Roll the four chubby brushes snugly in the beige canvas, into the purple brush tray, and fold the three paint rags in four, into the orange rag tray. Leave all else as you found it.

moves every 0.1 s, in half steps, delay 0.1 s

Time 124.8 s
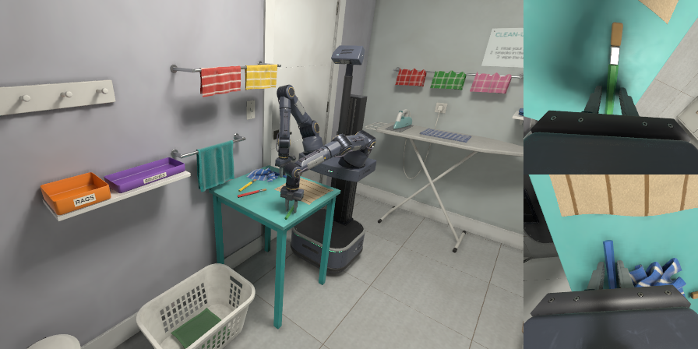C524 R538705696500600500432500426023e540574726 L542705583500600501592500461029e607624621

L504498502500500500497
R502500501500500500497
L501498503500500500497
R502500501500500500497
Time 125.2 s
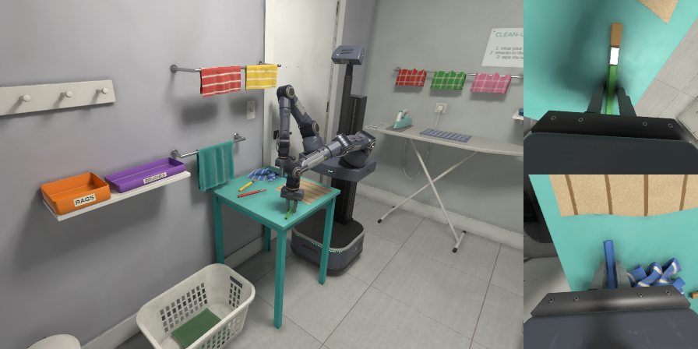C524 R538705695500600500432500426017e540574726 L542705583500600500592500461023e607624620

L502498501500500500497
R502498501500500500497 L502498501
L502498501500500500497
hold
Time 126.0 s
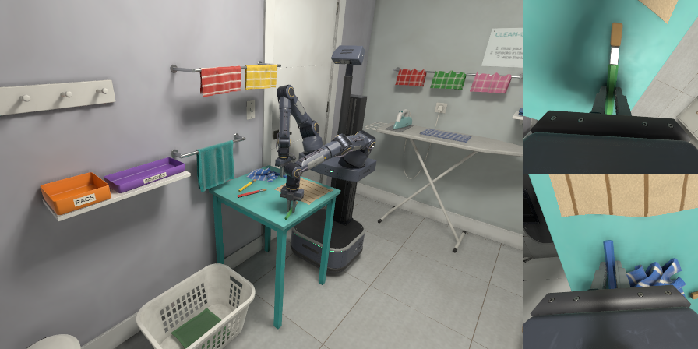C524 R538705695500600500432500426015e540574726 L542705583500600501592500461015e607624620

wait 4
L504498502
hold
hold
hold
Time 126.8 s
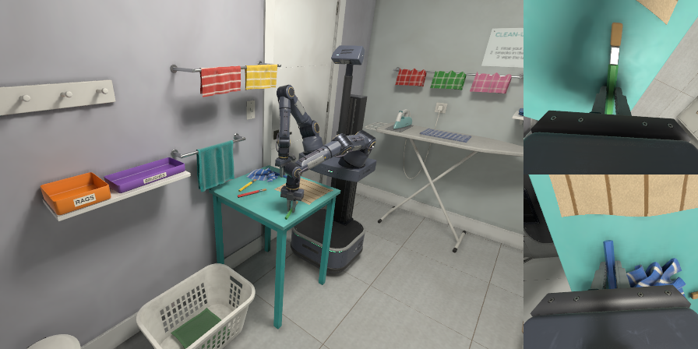C524 R538705695500600500432500426015e540574726 L542705583500600501592500461015e607624620

R504484500 L501492503500494500500
R509468495 L501486503500488500500
R518460484 L503482503498484499500
R524464475500502500500 L504484502498486499500
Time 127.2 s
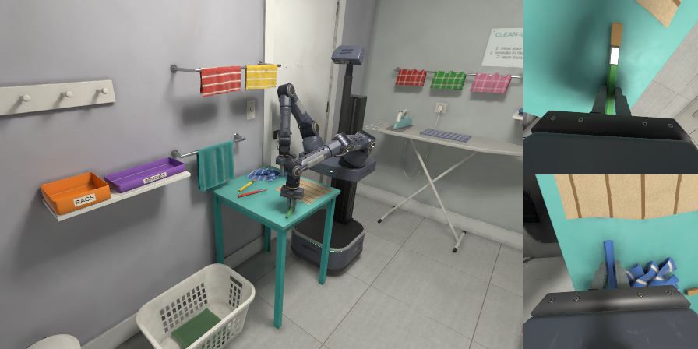C524 R540699694500600500432500426015e542571730 L542702583501600500595500467015e607622621

R532468466 L503482503499486502500
R538472457 L504478506499486502500
R545476452 L506476507500486500500
R549482447 L507478509500486500500
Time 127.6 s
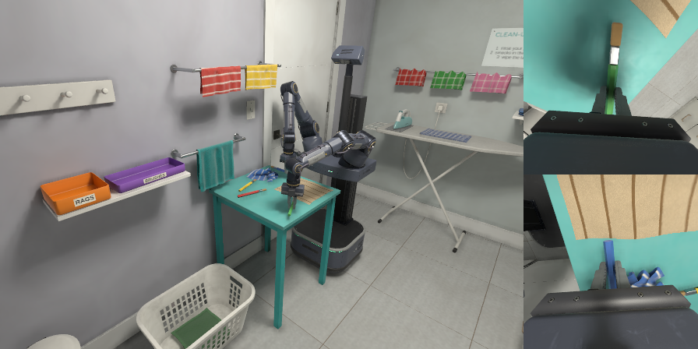C524 R547693685500600500432500427015e547569728 L543698584500600500597500477015e609618621

R552486444 L506478511500484500500
R553488442 L507478514500484500500
R552492440498502499500 L508478517502486501500
R555498439 L509480519500486500500
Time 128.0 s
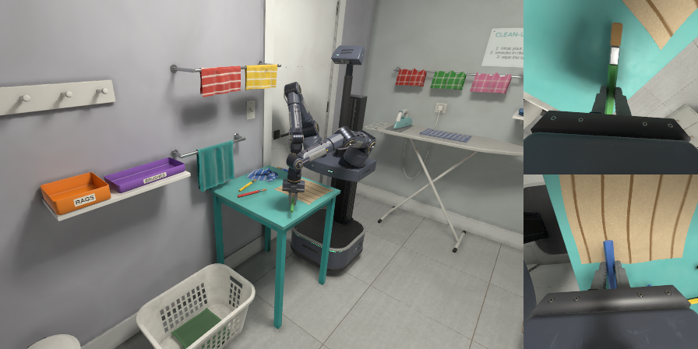C524 R558691672500600500431500427015e552570719 L544694587500600500599500488015e611613621

R555500439 L510480522500486500500
R551502441 L510484522500486500500
R550506443 L512486523500486500500
R550510445 L512488523500486500500e513482499
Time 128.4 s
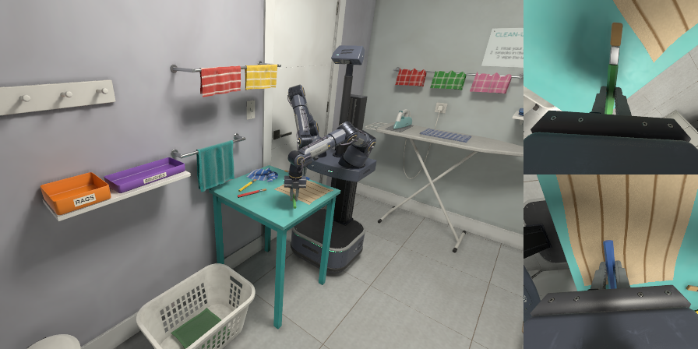C524 R567692661500600500431500428015e556572712 L546691590500600500600500498015e613608622

R546514448500502500500 L512488523500486500500
R543518451 L514490523501486498500
R535520459 L512492523501486498500
R530522465 L512494523500484500500
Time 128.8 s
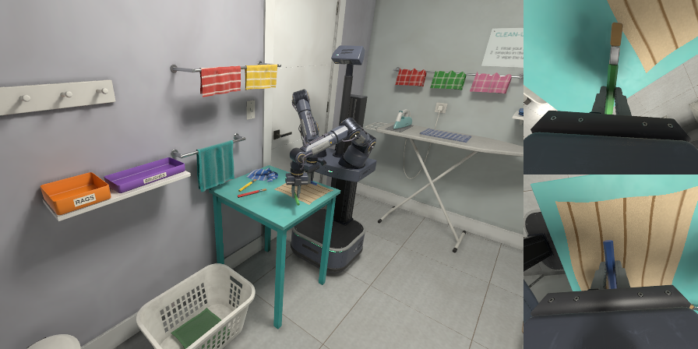C524 R578696649500600501430501428015e562579699 L548689595500600500600500509015e616602622

R524526474 L510494522500484500500
R517526481 L510494522500486500500
R508522491 L507496518500486500500
R503514497 L508496517500486500500
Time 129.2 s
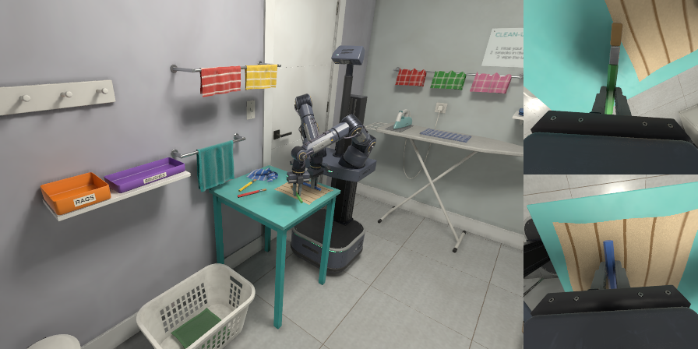C524 R581701644500600501430501428015e565583694 L550689599500600500598500519015e618599623

R501512503 L506496516500486500500
R499510502 L505496513500488500500
R499508502 L503498508500492500500
hold
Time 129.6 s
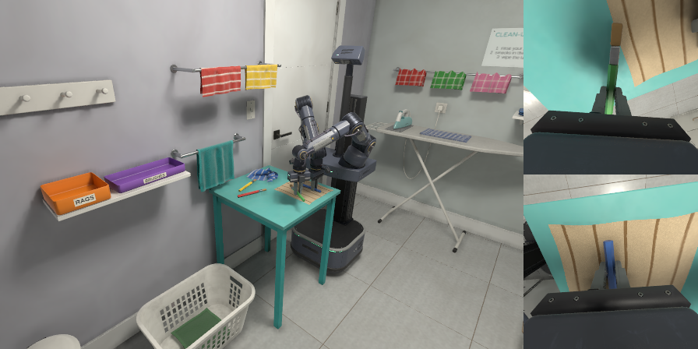C524 R581704644500600500430501428015e565585692 L552688601500600500596500529015e619596625

hold
hold
R501498503500502500513
hold
hold
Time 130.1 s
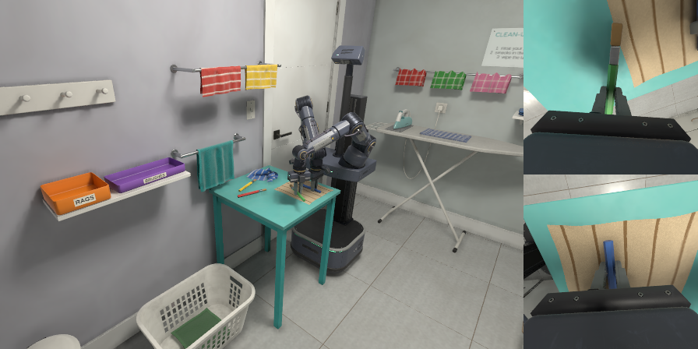C524 R581704644500600500430501429015e565585692 L552688601500600500596500529015e619596625

hold
hold
hold
R499492502499506502500 L501498503500498500500
R496480505499516502500 L505498504500496500500
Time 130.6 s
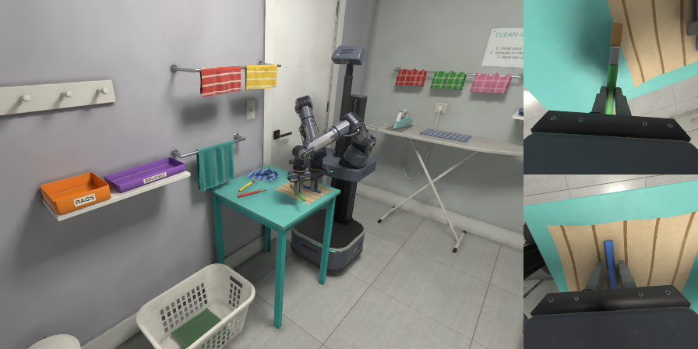C524 R581704644500600501429501429028e566585692 L552688601500600500596500529015e619596625

R492470508500524500500 L508498508500494500500
R486466513500528500500 L508498508500494500500
R479466517500528500500 L507500505500494500500
R473466521498528499500 L507500505500494500500
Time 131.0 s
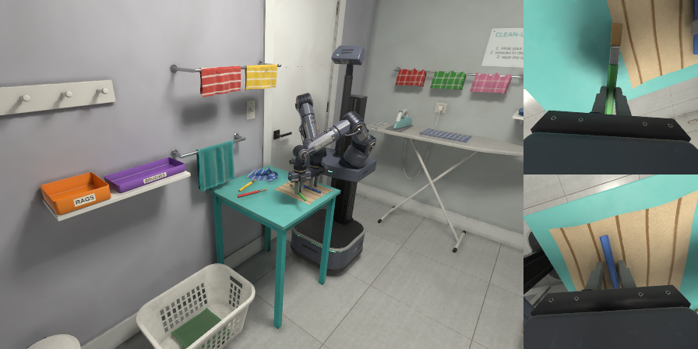C524 R580699645500600500420500441028e566581695 L553689602500600500595500533015e620595625

R466470524500528500500 L508500506500494500500
R460474526500526500500e492478529 L506498507499494502500
R453476528500526500500 L506500507500494500500
R449476528500528500500 L508500506500494500500
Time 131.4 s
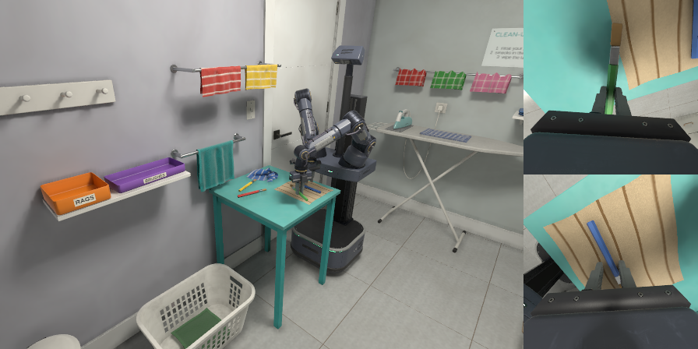C524 R571692651500600500408500460028e564574704 L554689603500600500593500537015e621594625

R442480528500528500503 L508500506500494500500
R442482523500528500500 L508498506500494500500
R436484523500528500500 L508498512500492500500
R434486522500526500500 L509498519498492499500
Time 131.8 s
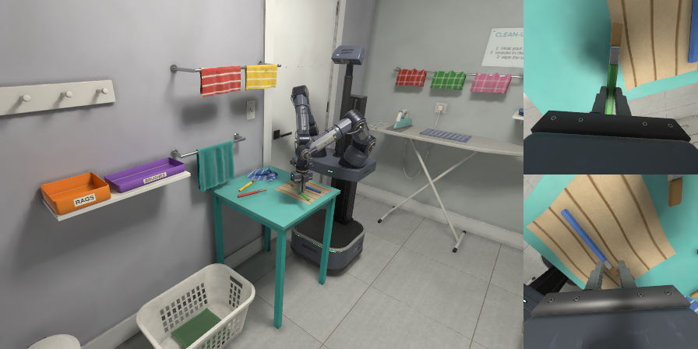C524 R561688655500600500402500478028e560572709 L556689604500600501591500541015e621593625

R431490518502528501500 L512498527498490499500
R429492513502528501500 L515496530500490500500
R428492506500526500500 L517496536500490500500
R425492503499528502500 L519498541500490500500
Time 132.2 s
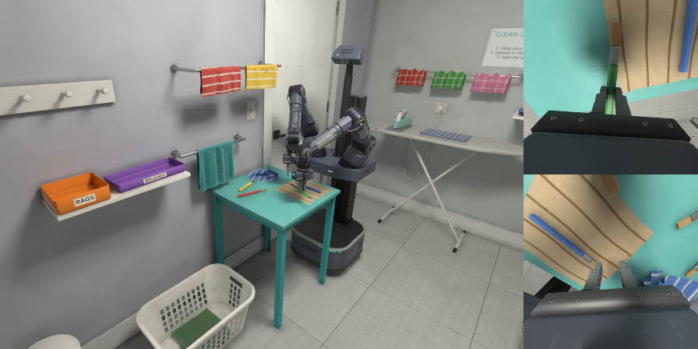C524 R544686659500600500400500500031e554572714 L558689610500600500588500548015e623588628

R425496498499528502500 L521498546500490500500
R426498494500528500500 L523500547500490500500
R429500489500528500500 L522500551500492500500
R431502483500526500500 L522502551500492500500
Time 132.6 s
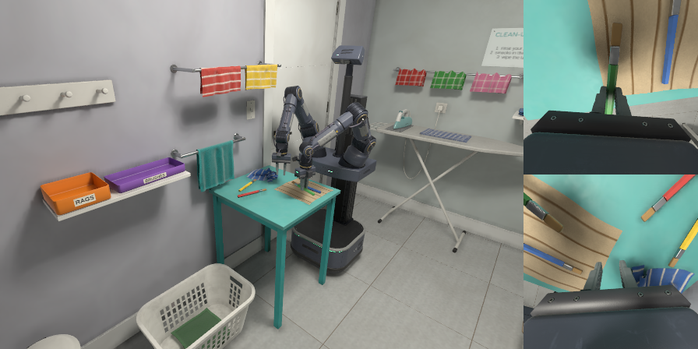C524 R528685658500600500402500521031e549575713 L563689619500600500584500554015e625583632

R431502479499526502503 L522504551500490500500
R433502473499528502500 L521506553500490500500
R438504471500528500500 L518508554502490501500
R440506468500528500500 L517512551503490499500
